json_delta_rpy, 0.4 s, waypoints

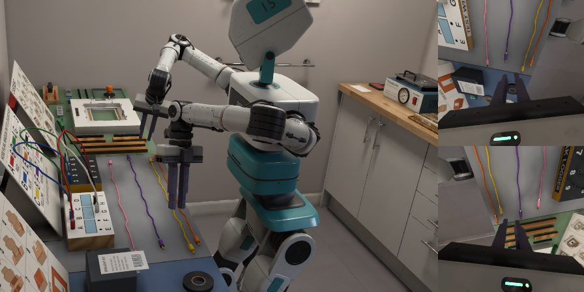R 389 -291 117, 8 -32 -94, 94 -28 18, 20. L 410 248 133, 8 32 -94, -95 -26 -17, 20. Base. Camera 768 1420 840, -34 -86 -39, -94 33 10

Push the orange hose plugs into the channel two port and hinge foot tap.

{"right": {"position": {"x": -49.5, "y": -35.5, "z": -49.1}, "rotation": {"roll": -21.0, "pitch": 13.3, "yaw": 8.6}}, "left": {"position": {"x": -61.6, "y": -8.3, "z": -64.2}, "rotation": {"roll": 21.2, "pitch": 12.4, "yaw": -8.1}}, "base": {"forward": -0.1, "left": 0.0, "turn_left": 0.0}}
